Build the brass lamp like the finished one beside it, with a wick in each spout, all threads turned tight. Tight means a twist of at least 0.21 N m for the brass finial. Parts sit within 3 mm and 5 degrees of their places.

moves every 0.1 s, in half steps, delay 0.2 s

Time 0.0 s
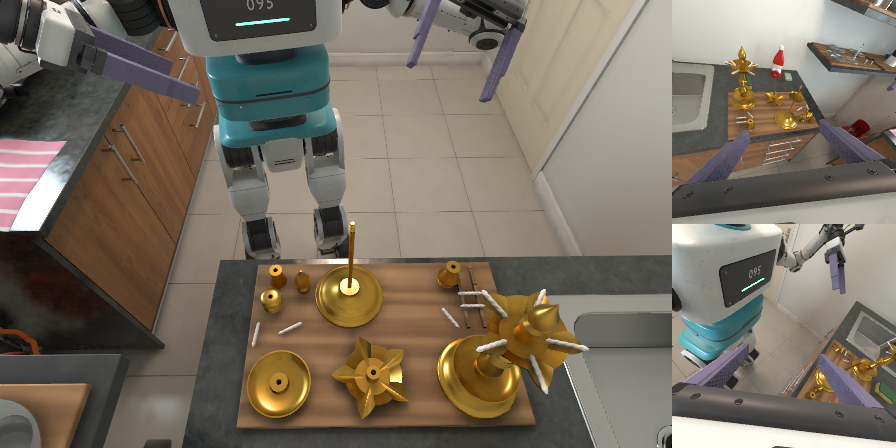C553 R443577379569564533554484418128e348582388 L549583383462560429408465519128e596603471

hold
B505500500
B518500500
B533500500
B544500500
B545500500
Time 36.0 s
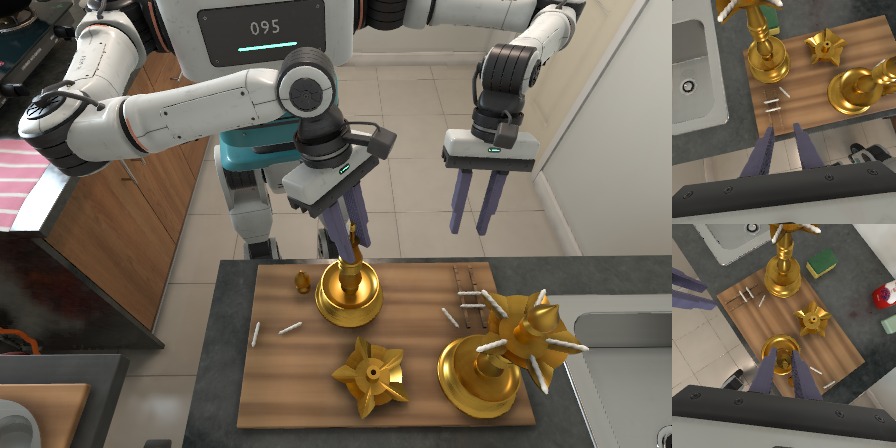C553 R510618325522595479432500427036e421570340 L560630342497594466400500510035e605577426

hold
R496482505 L487502484497502499500
R488466511499500498510 L473502467497506499500
R469466526499502498500 L458502448498508501500e484498438
R449476544500504500500 L448500431498508501500e474500421
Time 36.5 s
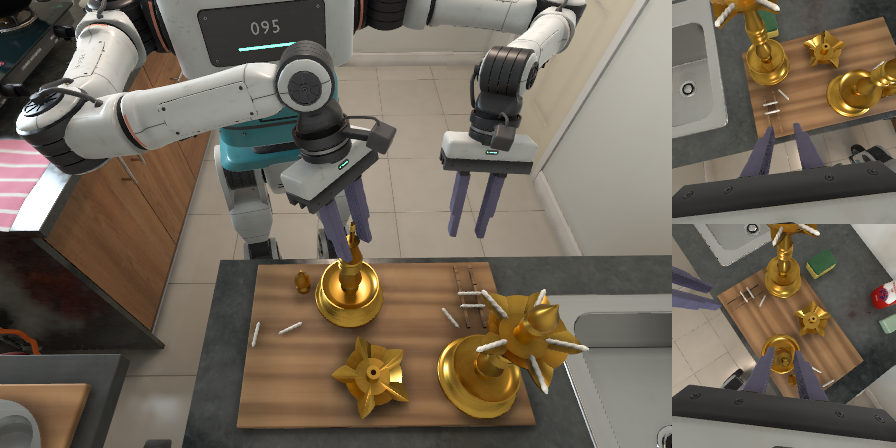C553 R509615326523595479432500427036e421569340 L558630339496594465401500511035e604577424

R436492554500506500500 L440498421497508499500
R426510552500508500500 L437496419497506499500
R415528533500510500500 L438492418500504500500
R412534505500514500500 L440490417500504500500
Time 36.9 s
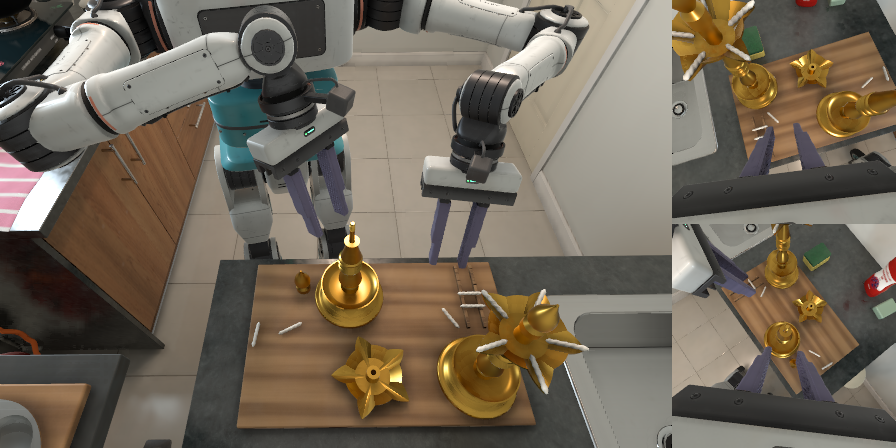C553 R497611336523595477429500429046e412567339 L546630324494593465401500517035e599578408

R414538477500516500500 L439498419497504499500
R419540458500516500500 L440512421497506499500
R422540450501516502500 L440532428498508501500
R424538449500516500500 L442552436497510502500
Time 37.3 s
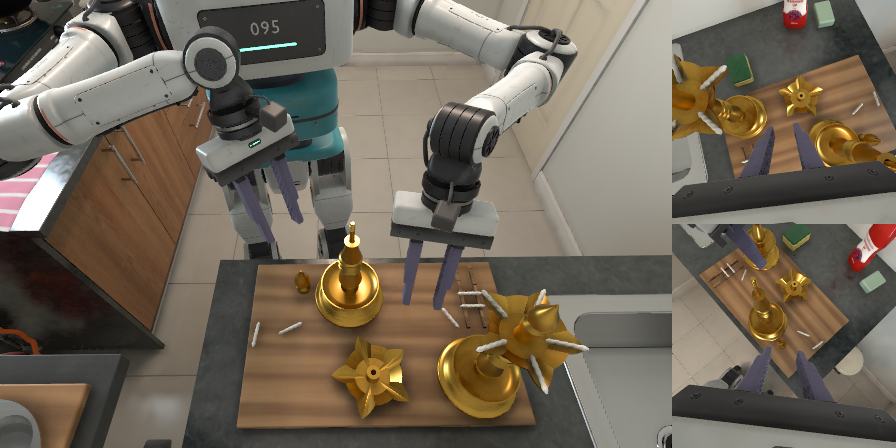C553 R478619335521594474422500437046e394572341 L532629306493593465402500520035e586578388

R426534454500516500500 L450564450496512500500
R431530463500518500500 L460566465496512500500
R449522473498514501500 L473552476497510499500
R468514483498510501500 L483536486498506501500
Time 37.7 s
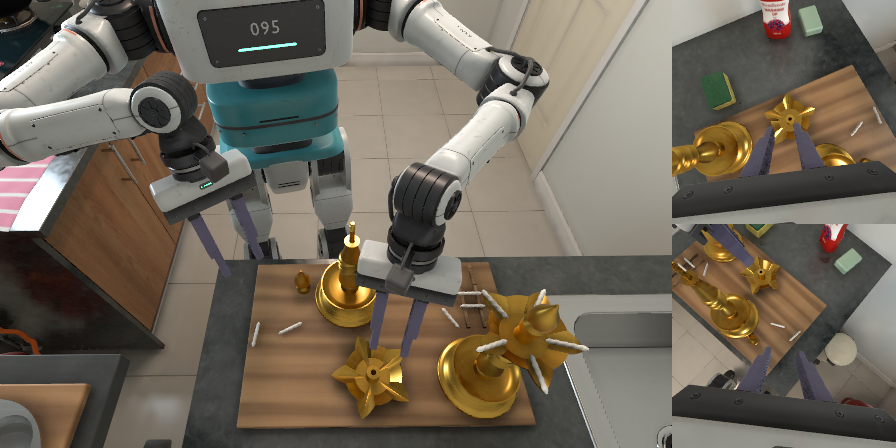C553 R462627324518594472415500447046e378578346 L520641293490593465404500528035e573583377

R484506493 L493516495498504501500
R496502497500502500500 L499506498
L500500500
hold
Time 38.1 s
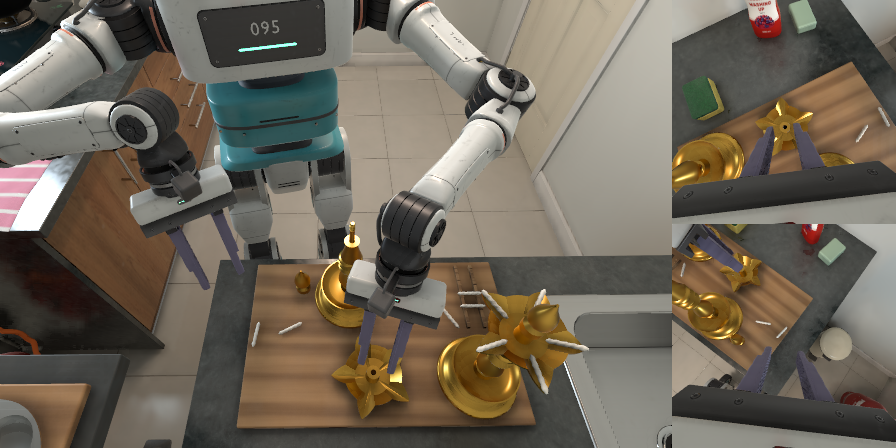C553 R455630321516594470412500453046e371580350 L517647290488593465405500532035e569586375

hold
L498516497
L495532491
R500500500 L493538488
L494536485
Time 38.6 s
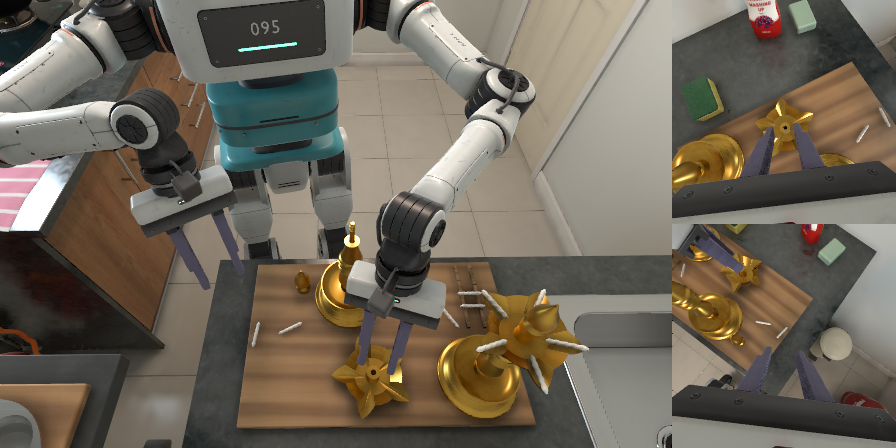C553 R456630321516594470412500453046e371580350 L517648290488593464405500532035e568587375

L496530489
L498520492
L500510496
hold
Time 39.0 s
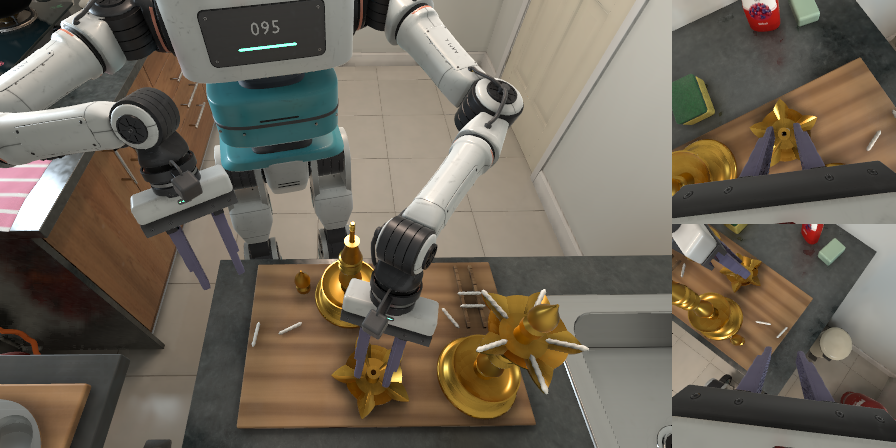C553 R456630321516594470412500453046e371580350 L515656287488593465405500532035e565591374

hold
L500500500500500500464
hold
hold
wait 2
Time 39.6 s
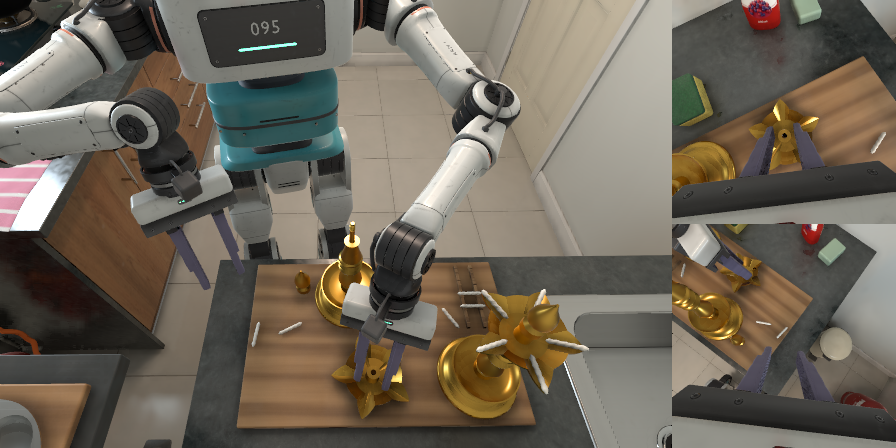C553 R456630321516594470412500453046e371580350 L516658287488593465405500532035e564591374

hold
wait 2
L500482500
L499460503
L503434510498498501500
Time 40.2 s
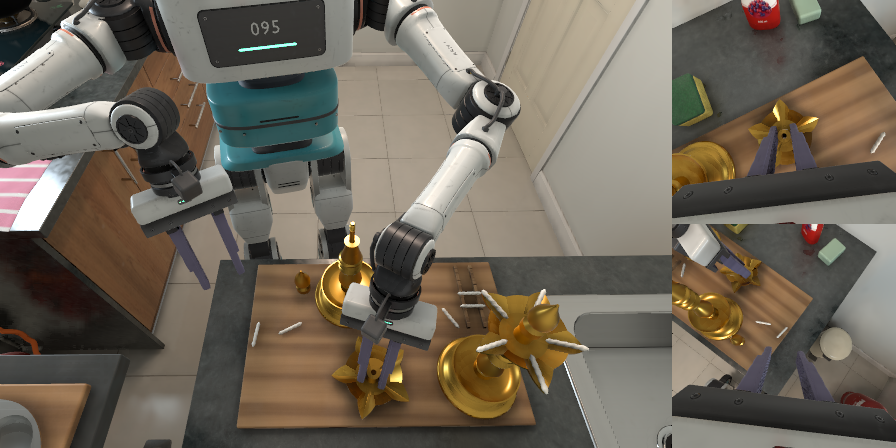C553 R456630321516594470412500453046e371580350 L515658287488593465405500532023e564591374

L512416521
L518410533500496500500
L521410541500494500500
L520412544500494500500
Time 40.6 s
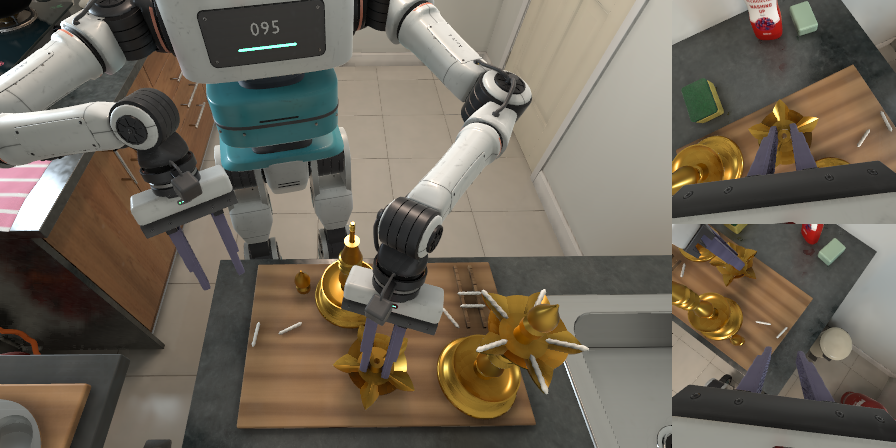C553 R456630321516594470412500453046e371580350 L517645289488593464405500531023e568586375

L520412544500494500500e531458519
L520412544500492500500e529452519
L517410543501488502500
L513408541501484502500
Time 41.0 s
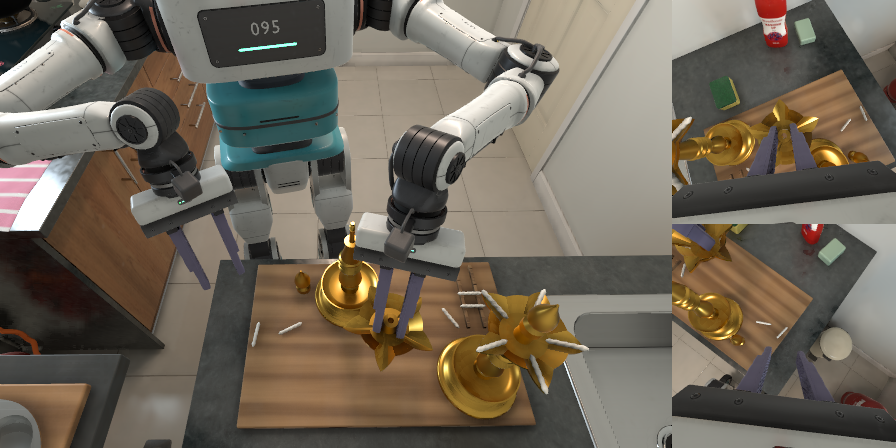C553 R456630321516594470412500453046e371580350 L521626299490592463404501527023e576577379

L508408539500478500500
L500416541502476499500
L493428541500476500500
L491450533500482500500
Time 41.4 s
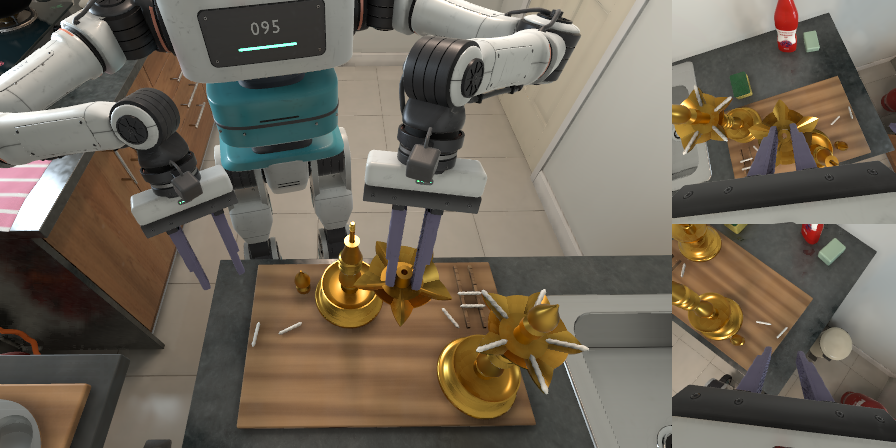C553 R456630321516594470412500453046e371580350 L524607308494592462401500515023e580567382

L492468523500490500500
L496484509500494500500
hold
hold
